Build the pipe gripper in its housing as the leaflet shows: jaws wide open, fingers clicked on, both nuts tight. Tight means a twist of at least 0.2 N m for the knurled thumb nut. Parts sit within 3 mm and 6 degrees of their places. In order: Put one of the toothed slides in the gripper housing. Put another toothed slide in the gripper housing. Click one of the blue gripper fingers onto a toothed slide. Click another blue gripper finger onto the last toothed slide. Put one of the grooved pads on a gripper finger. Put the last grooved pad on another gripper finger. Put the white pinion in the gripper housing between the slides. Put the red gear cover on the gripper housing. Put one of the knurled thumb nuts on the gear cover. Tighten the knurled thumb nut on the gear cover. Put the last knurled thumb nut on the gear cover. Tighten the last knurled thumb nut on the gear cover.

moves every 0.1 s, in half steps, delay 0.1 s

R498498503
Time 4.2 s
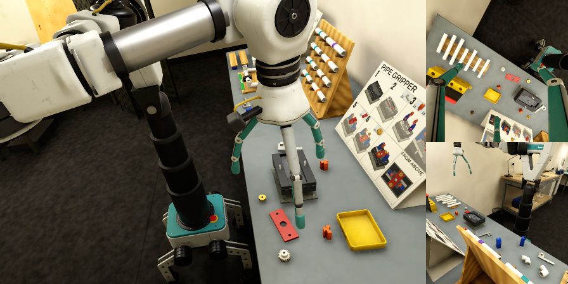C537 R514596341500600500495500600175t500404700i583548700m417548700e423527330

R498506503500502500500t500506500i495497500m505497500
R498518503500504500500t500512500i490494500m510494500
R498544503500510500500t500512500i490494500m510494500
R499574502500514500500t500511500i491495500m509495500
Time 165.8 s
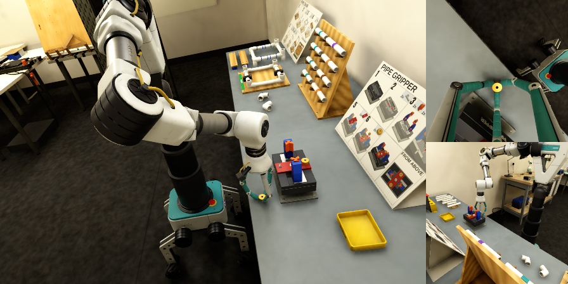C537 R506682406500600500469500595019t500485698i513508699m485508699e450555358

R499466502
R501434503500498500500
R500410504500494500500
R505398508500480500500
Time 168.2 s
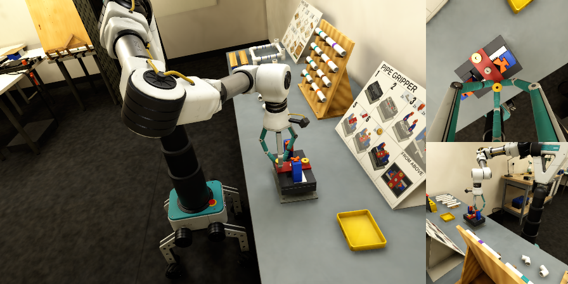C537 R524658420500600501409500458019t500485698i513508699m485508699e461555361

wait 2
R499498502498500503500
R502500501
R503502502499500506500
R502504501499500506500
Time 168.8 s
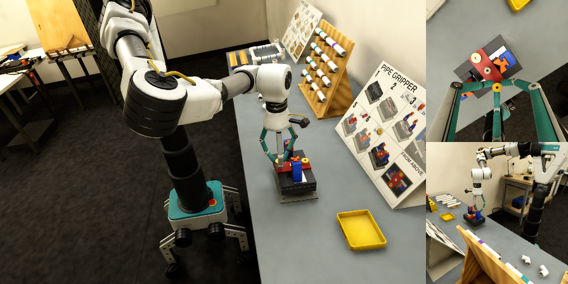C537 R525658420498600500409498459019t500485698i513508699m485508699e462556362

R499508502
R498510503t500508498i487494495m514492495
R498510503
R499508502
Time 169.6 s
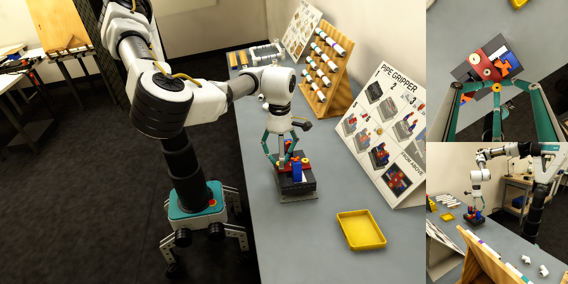C537 R525661420496600500409496458019t500485699i513508699m485508699e464557363

R497500501500530500500
R497498501500556500500
R497498501500578500500
R498500499500596500500
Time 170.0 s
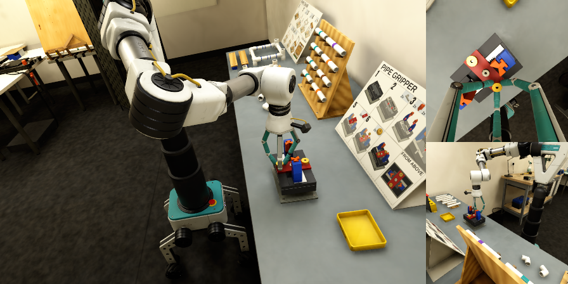C537 R525661420496600501401496484019t500485699i513508699m485508699e463557362

R498500499500600500500
R497498501500584500500
R497498501500562500500
R499498502500536500500
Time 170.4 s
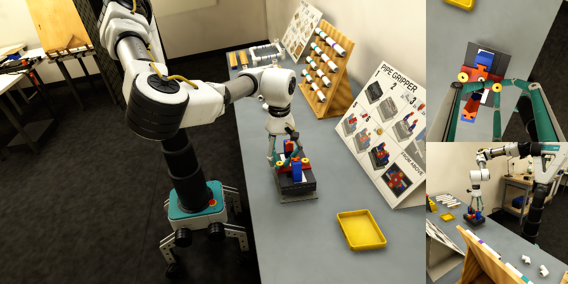C537 R524661420497600503406496534019t500485699i513508699m485509699e461557362

Rt500506498i490496497m510494496
Rt500502499i497499499m504498499
Rt500499500i501500500m499500500
Rt500498500i501500500m499500500
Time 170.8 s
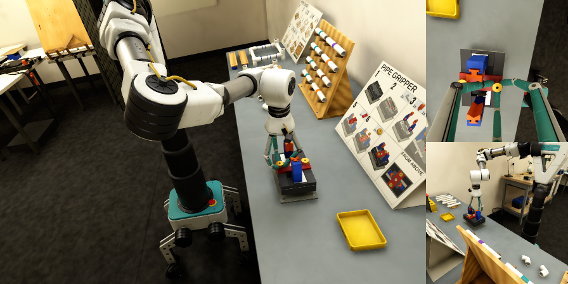C537 R525661420497600503409496541021t500485698i514509699m485510699e461557362

Rt500498500i501501500m498500500
Rt500497500i501501500m498501500
Rt500494500i505503500m495503500
Rt500494501
Ri504502500m497501500
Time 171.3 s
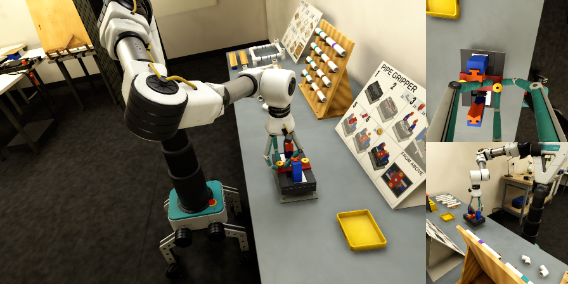C537 R525661420497600503409496541033t500478699i519511699m480512699e461557362

Rt500498501i502501500
R497498501498500499500t500499500
R496498502495500497500
R495498504494496494500
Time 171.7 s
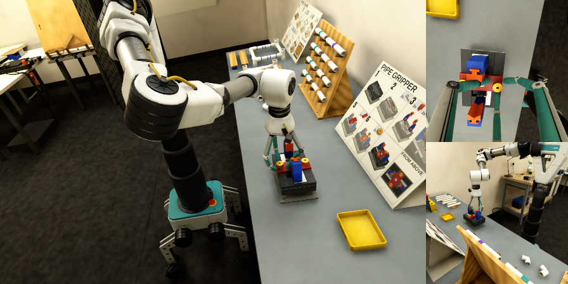C537 R525661420498600502409497541036t500476699i521512699m479512699e461558362

R494496506496490495500
R495494504498480496500
R496494502499462497500
R497496501500448500500
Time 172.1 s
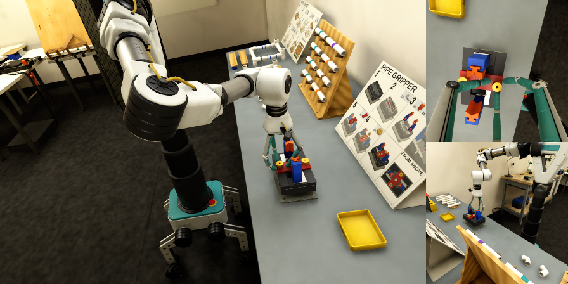C537 R524660420500600500404500527036t500476699i521512699m479512699e461558362

R497496501500442500500
R496496502500448500500
R487496502500466500500
R477494503
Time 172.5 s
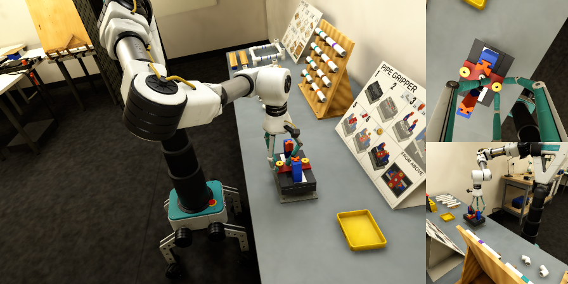C537 R523660420500600500400500500036t500476699i521512699m479512699e461557361

R478496501500494500500
hold
R492498502
hold
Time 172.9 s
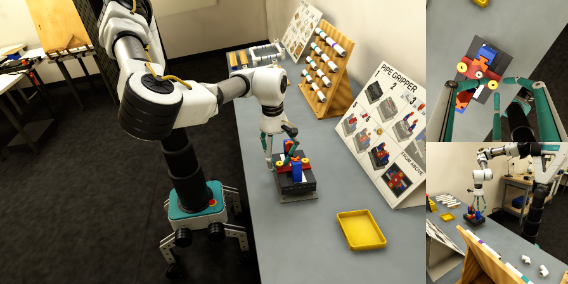C537 R522660420500600500400500499038t500473700i521512699m479512699e459556361

Rt500504499
hold
R493498496t500505499
R486498485t500506499
R478498475
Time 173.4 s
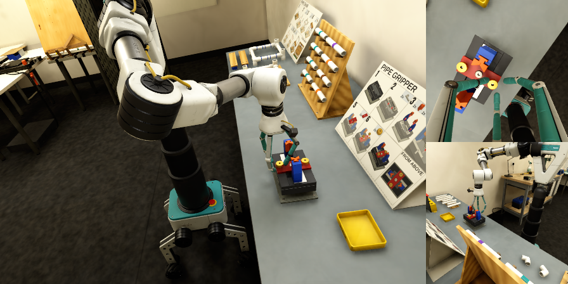C537 R521660419500600501400500498038t500472700i521512699m479512699e458556360

R470498473t500507499
R468498483t500508499
R469498500
R475498518t500499500
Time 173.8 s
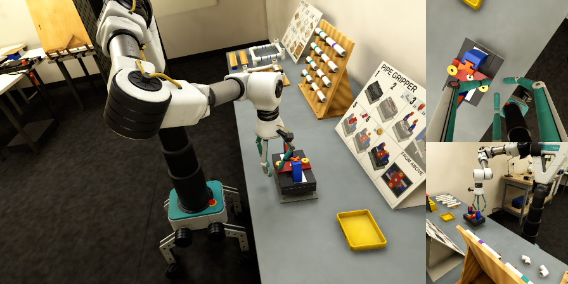C537 R516660416500600501400500499033t500480699i521512699m479512699e454553359

R478498529t500497500
R486498536t500496500
R497498545
R511498544t500495501
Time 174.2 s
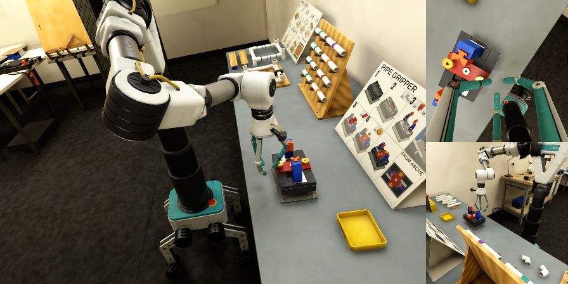C537 R514660420499600500400499499034t500479698i521512699m479512699e455554359

R521496538
R526496523t500493502
R527496505t500492502e516498505
R524498487
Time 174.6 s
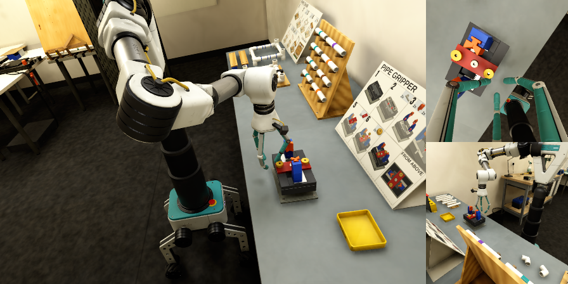C537 R518660424499600501400499499037t500475700i521512699m479512699e459557361

R521498473
R513498463
R502498454t500499500
R485498459t500504499
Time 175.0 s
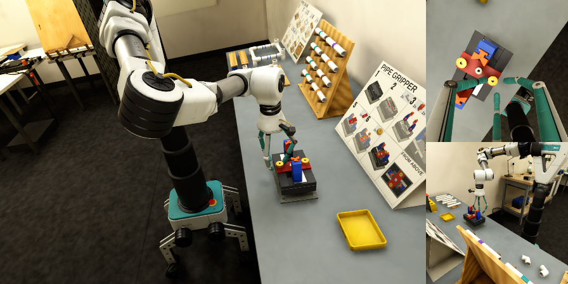C537 R521660420500600501400500498041t500469701i521512699m479512699e459555360

R476498467t500506499
R470498484t500507499
R471498501t500505499
R475498518
